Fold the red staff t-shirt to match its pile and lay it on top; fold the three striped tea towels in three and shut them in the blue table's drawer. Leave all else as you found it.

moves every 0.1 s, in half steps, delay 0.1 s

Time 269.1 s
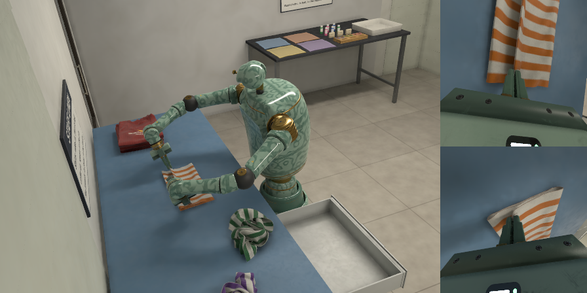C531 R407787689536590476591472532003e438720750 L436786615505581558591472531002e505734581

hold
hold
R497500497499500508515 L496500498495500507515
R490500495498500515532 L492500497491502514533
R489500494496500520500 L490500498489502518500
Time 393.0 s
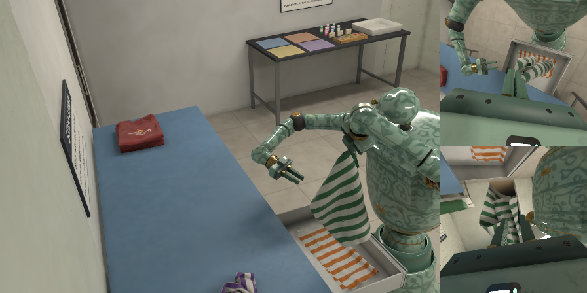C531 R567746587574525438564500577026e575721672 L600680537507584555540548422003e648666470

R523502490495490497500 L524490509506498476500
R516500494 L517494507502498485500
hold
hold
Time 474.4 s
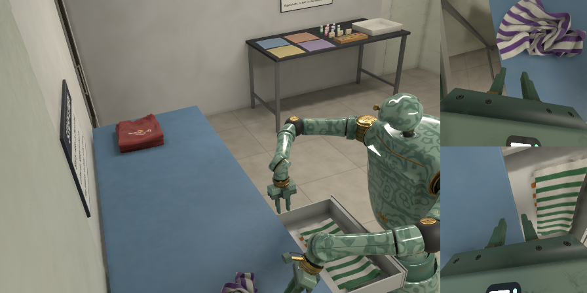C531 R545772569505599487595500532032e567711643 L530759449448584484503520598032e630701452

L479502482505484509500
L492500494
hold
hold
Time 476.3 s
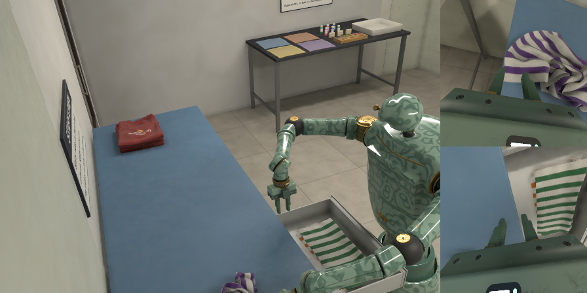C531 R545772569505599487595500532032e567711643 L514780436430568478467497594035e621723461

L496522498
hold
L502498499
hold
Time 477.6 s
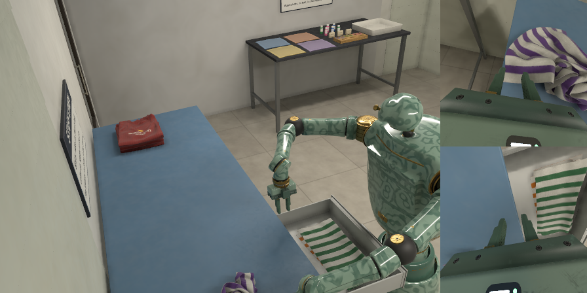C531 R545772569505599487595500532032e567711643 L513784436430568478467497594035e619728466

L500516497
hold
L502502499
hold
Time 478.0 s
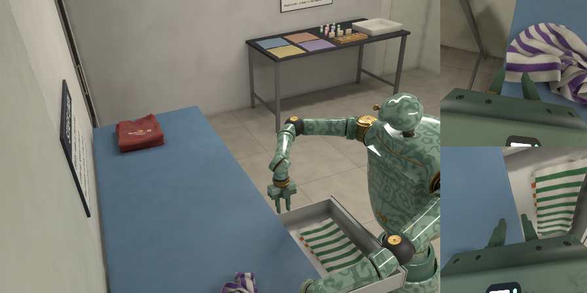C531 R545772569505599487595500532032e567711643 L513788435430568478468498595035e618730468

hold
hold
L501504502
L501512502
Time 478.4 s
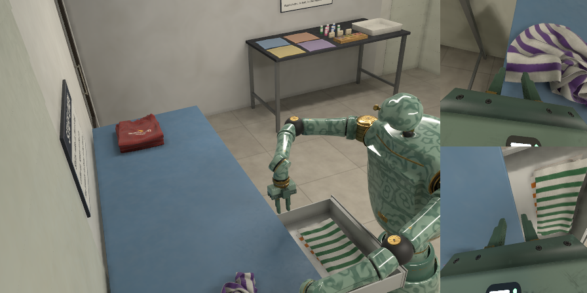C531 R545772569505599487595500532032e567711643 L513788435430568478468497595035e618730468

L501516502
L500516500
L500512500
hold
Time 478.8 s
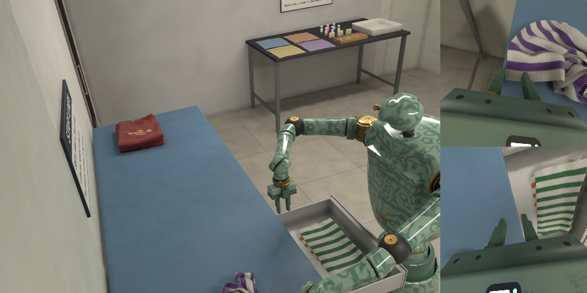C531 R545772569505599487595500532032e567711643 L513791435430567478468497595035e617733471

hold
hold
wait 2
L503506500
hold
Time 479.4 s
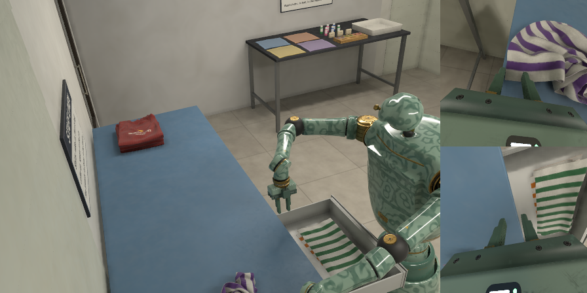C531 R545772569505599487595500532032e567711643 L513791435429567478468497595035e617733472

hold
L501506502500500497493
L500504503
L501504504499500498492
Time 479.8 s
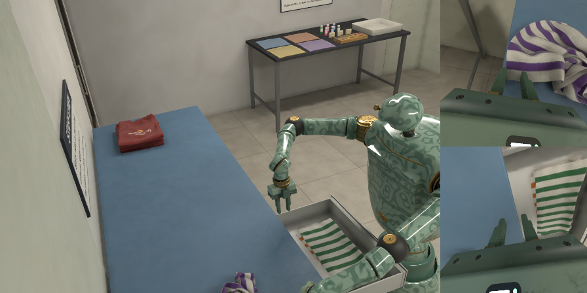C531 R545772569505599487595500532032e567711643 L513791435430568478468497595028e616733472

L501506504
L501506504500500500495
L501504507
L501506507500500497494
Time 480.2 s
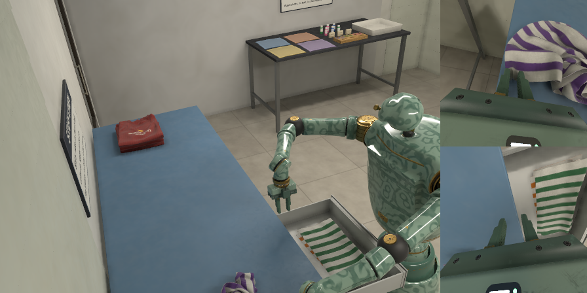C531 R545772569505599487595500532032e567711643 L513791436429567478468497595016e617733472

L501506507
L501504507500500497497
L499506508
L500506506500500500495
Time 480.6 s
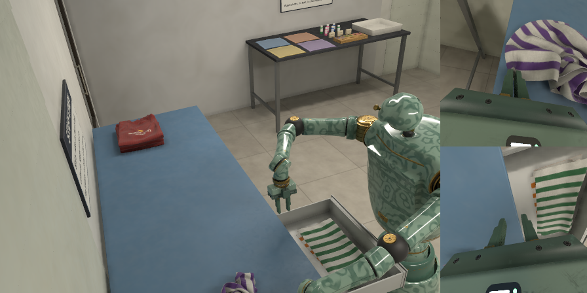C531 R545772569505599487595500532032e567711643 L512791437430568478468497595005e616733472

L501504507
L501504507
hold
hold
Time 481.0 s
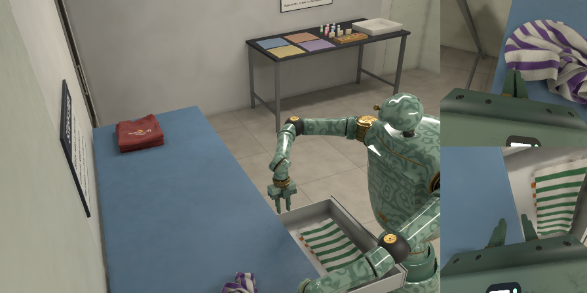C531 R545772569505599487595500532032e567711643 L512791438429567478468497595002e617732471

L503506503
hold
hold
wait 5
R500494503496500498500 L505486506500500497500
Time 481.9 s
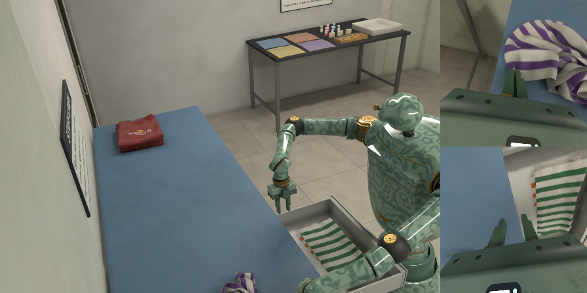C531 R545772569505599487595500532032e567711643 L512791439429567478468497595002e617732471

R499488508493500498500 L508468509502500496500
R501484510492500497500 L509452511
R501484510492498497497 L512450514
R501486510490498498500 L511452512
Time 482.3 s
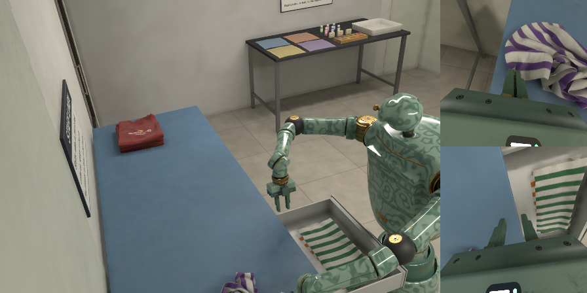C531 R545770570506598483595500532032e568711646 L513785440430568478468497595002e619727465

R501484510490500498500 L509452513500500497500
R504478510485500495500 L517438522
R506472510476500491500 L525422531
R508468512472500490500 L530416537
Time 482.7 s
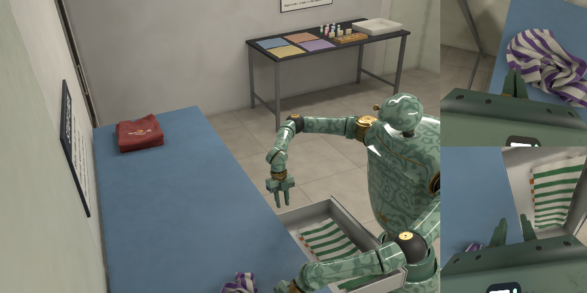C531 R545766572509596475595500532029e569712652 L515774443431569478468498595002e623718459

R509466513472500490500 L531416539
R508466512474500491500 L530416537
R506468513474500491500 L529416536
R508468512472500490500 L530416537500500500500e521444490
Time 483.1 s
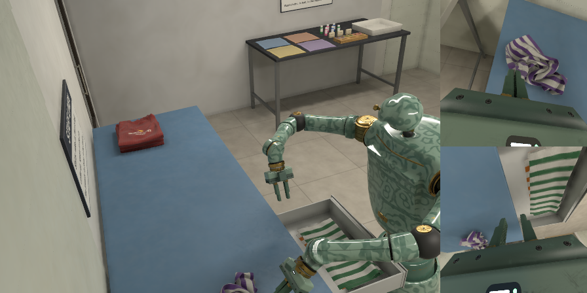C531 R546759575515589456595500532029e574715661 L521757451431569478468497595002e629706452

R508466512472500490500 L530416537e523442493
R506466513472500490500 L530416537
R506464513472500490500 L529416536
R508464515474500491500 L527416537
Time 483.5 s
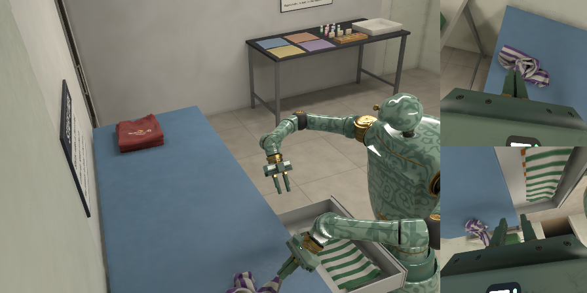C531 R548751578521575438595500532029e579718670 L528737460431569478467497595002e635692450

R509464513474500491500 L529416539
R514462509470500489500 L534416542505500503500
R515456505465500488497 L540416545511498506500
R518454505465500488500 L541416544515498508500
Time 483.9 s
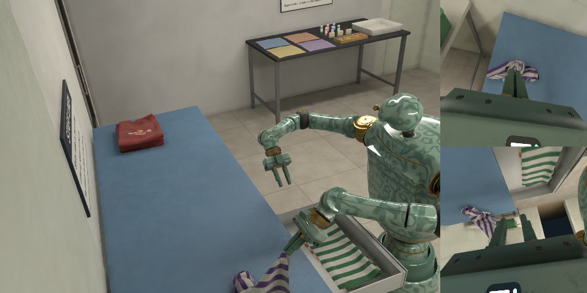C531 R549745580525562425595500532029e583720674 L534722467430568479468496595002e639685450

R518452505467498489500 L541416544515500508500
R518452505467498489500 L542418545515500508500
R518452505465500488500 L541416547514500507500e527464503
R517452507465500488500 L540416545515500508500e528464505
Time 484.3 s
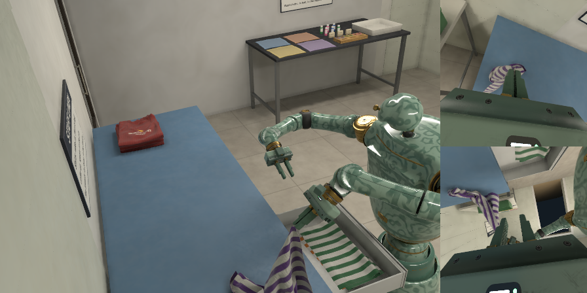C531 R553735581530540413594500533026e587722679 L543704477426566486468484593002e645679449

R515456508468500488500 L537422542512500508500
R510472505479500492500 L524452527508500506500
L509480511
R502498499
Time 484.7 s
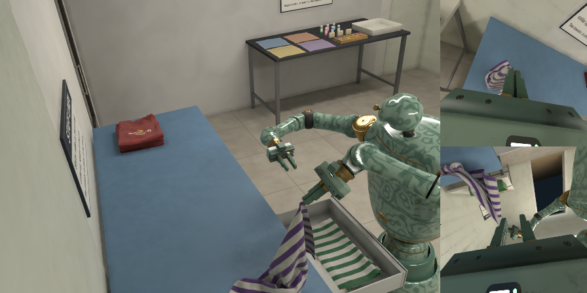C531 R556726582532518407595500532026e591724682 L550689485423563491469475591002e650673450

hold
hold
hold
hold
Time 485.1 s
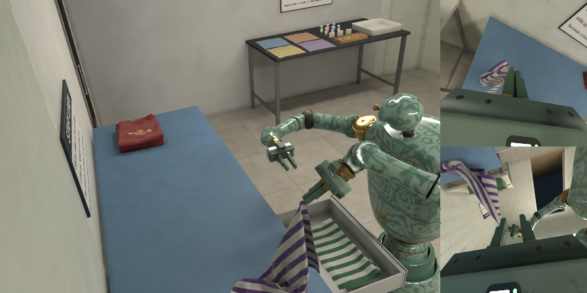C531 R556726582532517407595500533026e591724682 L550689485423563491469474591002e650673450

hold
hold
hold
hold
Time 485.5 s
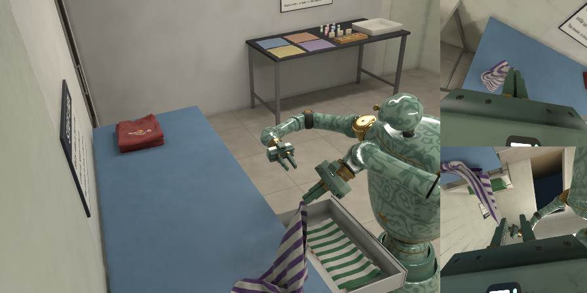C531 R556726582532517407595500533026e591724682 L550689485423563491469474591002e650673450

hold
hold
hold
hold
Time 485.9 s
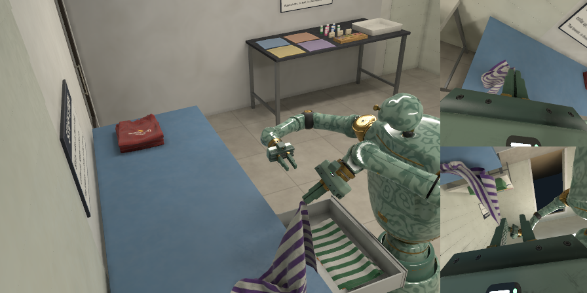C531 R556726582532517407595500533026e591724682 L550689485423563491469474591002e650673450

hold
hold
hold
hold
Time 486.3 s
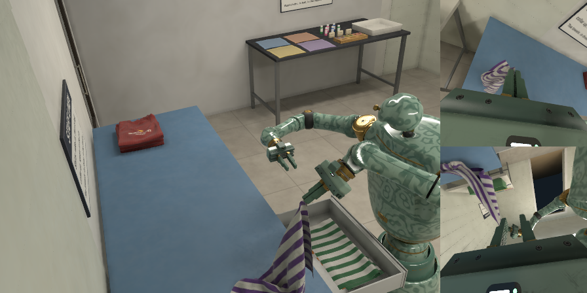C531 R556726582532517407595500533026e591724682 L550689485423563491469474591002e650673450

hold
hold
hold
hold
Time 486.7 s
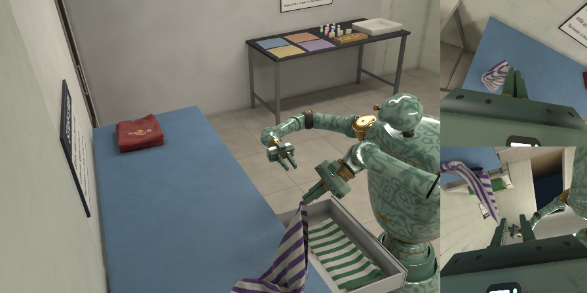C531 R556726582532517407595500533026e591724682 L550689485423563491469474591002e650673450

hold
hold
hold
hold
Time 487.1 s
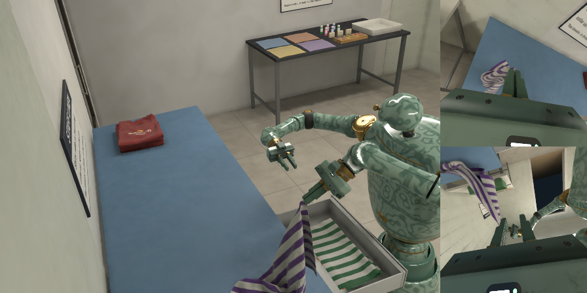C531 R556726582532517407595500533026e591724682 L550689485423563491469474591002e650673450

hold
hold
hold
hold
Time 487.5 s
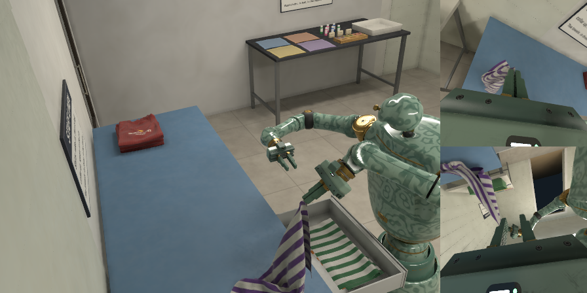C531 R556726582532517407595500533026e591724682 L550689485423563491469474591002e650673450

hold
hold
hold
hold
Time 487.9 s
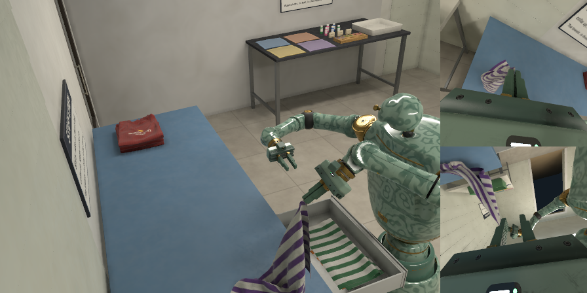C531 R556726582532517407595500533026e591724682 L550689485423563491469474591002e650673450

hold
hold
hold
hold
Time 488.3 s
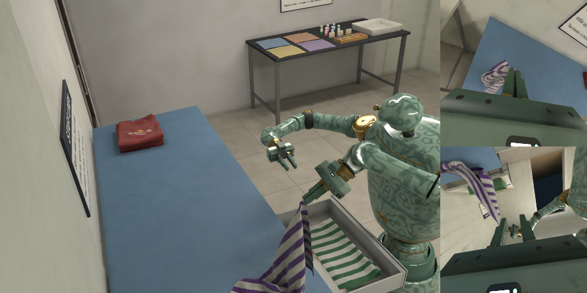C531 R556726582532517407595500533026e591724682 L550689485423563491469474591002e650673450

hold
hold
hold
hold
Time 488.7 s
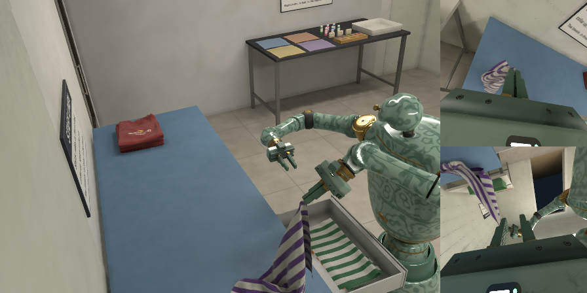C531 R556726582532517407595500533026e591724682 L550689485423563491469474591002e650673450

hold
hold
hold
hold
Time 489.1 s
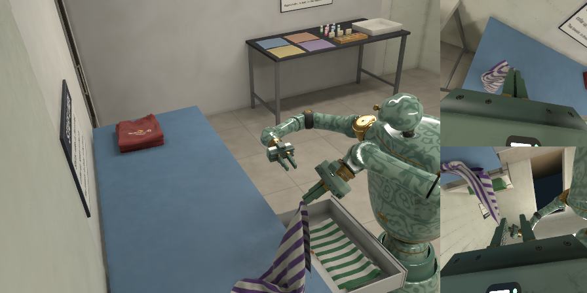C531 R556726582532517407595500533026e591724682 L550689485423563491469474591002e650673450

hold
hold
hold
hold
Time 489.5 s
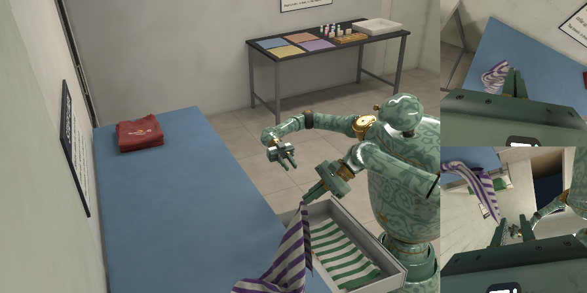C531 R556726582532517407595500533026e591724682 L550689485423563491469474591002e650673450

hold
hold
hold
hold
hold
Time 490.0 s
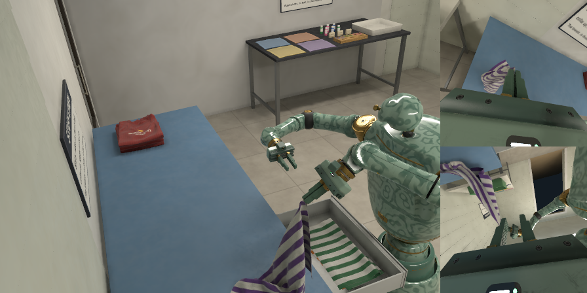C531 R556726582532517407595500533026e591724682 L550689485423563491469474591002e650673450

hold
R504496502497500500500 L514470517495500497500
R508492503 L529440536488500495500
R511490506496500498500 L538422546482500495500
R512490505496500498500 L537424545482498495500
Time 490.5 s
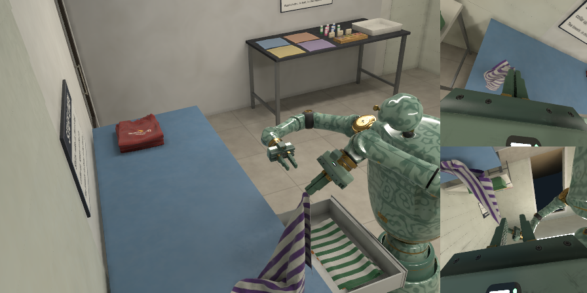C531 R557725582532516407595500533026e591724682 L554681490424564488468480593002e650668453

R510490502494500500500 L534426542482498495500
R510490502494500500500 L534428542482500495500
R510490505496500498500 L535426543482500495500
R510490505496500498500 L535428543485500495500e497464548
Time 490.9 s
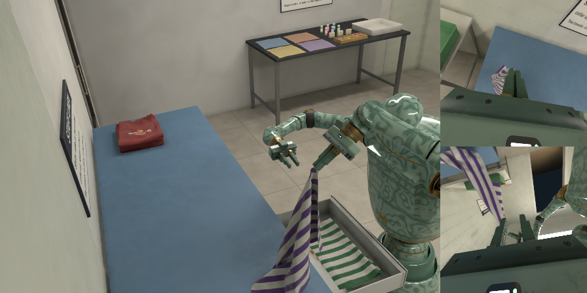C531 R559723583532512406595500533026e593724684 L561666499427565479468494594002e651656464

R511490504496500498500 L536448538490500498500e492482528
R511494501496500498500 L535472528e501490513
R513494502 L534482524e505494509
R512494505497500500500 L535482525e501496507
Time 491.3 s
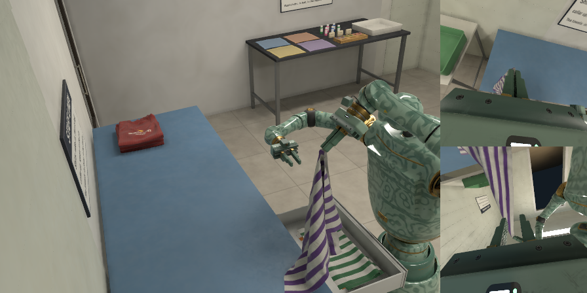C531 R561722584532509406595500532026e594723685 L568657506428564475467500595002e652651470

R512494505497500500500 L535482528e498496507
R511494504497500500500 L534482526e499494508
R513494502497500500500 L535484525e505490512
R512494505497500500500 L535482525e503490513
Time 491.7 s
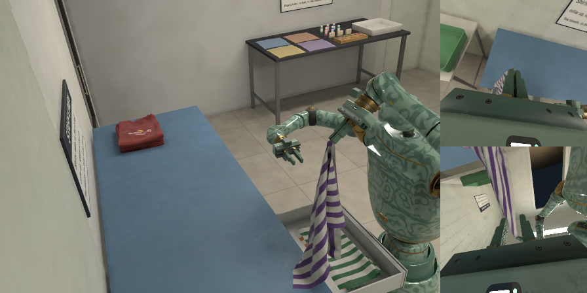C531 R563721585532508406595500532026e596723687 L575653512428564475468500595002e652650472

R512492505497500500500 L534482526e501492513
R512494505497500500500 L534482526e505490514
R511494504497500497500 L534482526e512486516
R511494504497500497500 L535482525e509486516
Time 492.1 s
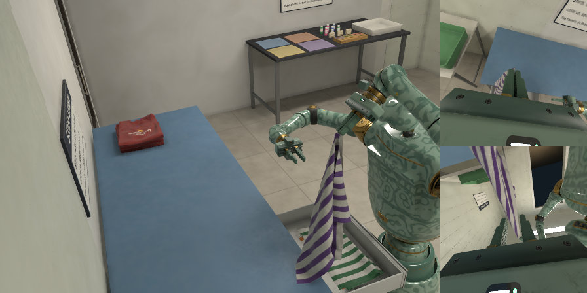C531 R566719585532505405595500532026e598722689 L583649518428564475468500595002e654647475

R512494505 L537482527e503490516
R512494505497500500500 L532484525
L520490514
R503498500 L508496506
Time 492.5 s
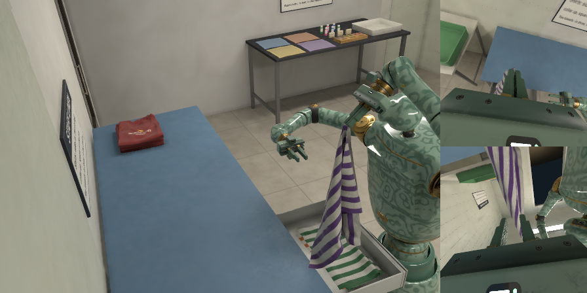C531 R568718586532503405595500532026e600721690 L589646522428564475468500595002e655646478

hold
hold
hold
hold
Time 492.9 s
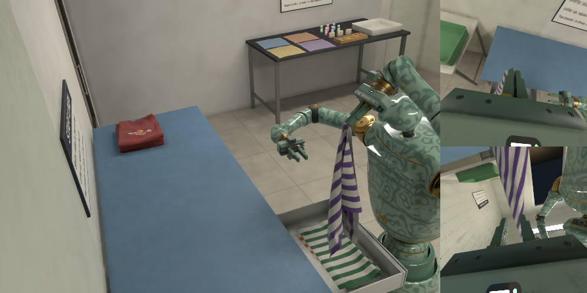C531 R568718586532503405595500532026e600721690 L590646522428565475468500595002e655645478

L502498499
hold
hold
hold
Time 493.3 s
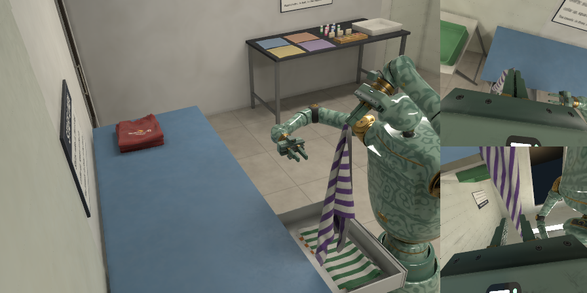C531 R568718586532503405595500532026e600721690 L590646522428565475468500595002e655645478

hold
hold
hold
hold
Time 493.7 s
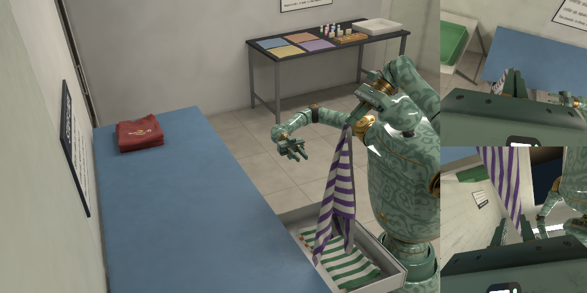C531 R568718586532503405595500532026e600721690 L590646522428565475468500595002e655645478

hold
hold
hold
hold
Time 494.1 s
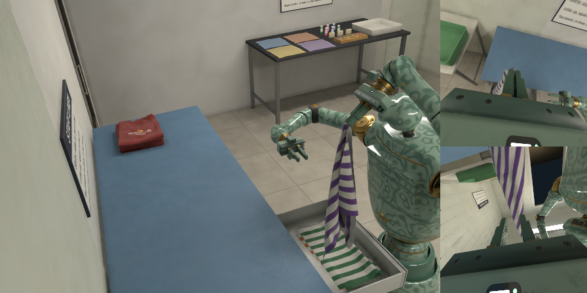C531 R568718586532503405595500532026e600721690 L590646522428565475468500595002e655645478

hold
hold
hold
hold
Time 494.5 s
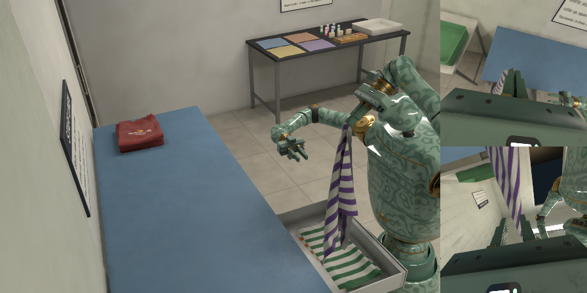C531 R568718586532503405595500532026e600721690 L590646522428565475468500595002e655645478

hold
hold
hold
hold
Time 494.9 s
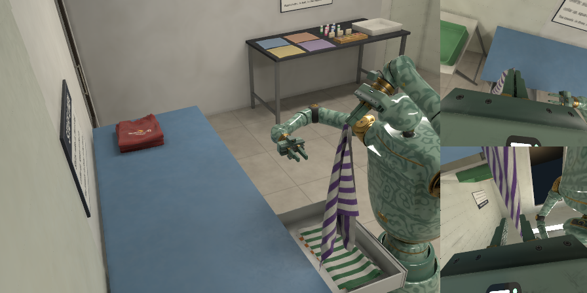C531 R568718586532503405595500532026e600721690 L590646522428565475468500595002e655645478

hold
hold
hold
hold
